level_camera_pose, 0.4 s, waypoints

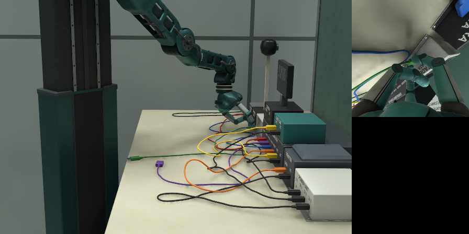R 269 452 1772, 63 76 -15, 77 -64 1, 24, tips 0 29 106, 10 6 149, -17 10 151. Base. Camera 480, 0 23 97, 100 -1 0
R567613693563576485577436501024t500500500i500500500m500500500 B500500500

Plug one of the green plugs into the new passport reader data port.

R570613693564576485577436501008t500500499i487492491m516491492
